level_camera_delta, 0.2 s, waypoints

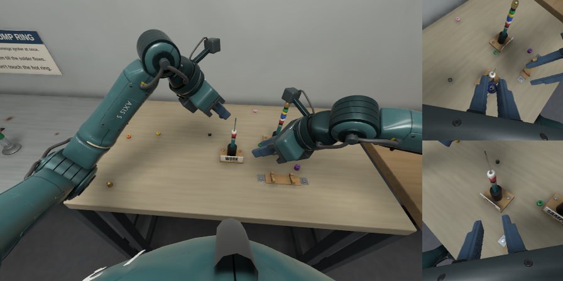R 129 351 319, -47 78 42, 68 1 73, 30. L 30 282 380, 56 78 29, 46 0 -89, 15. Base. Head 5 45. Camera 473, 0 71 70, 100 0 0

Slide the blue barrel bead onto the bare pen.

R500500500500499500500 L506501503500500500495 B500500500 E503499
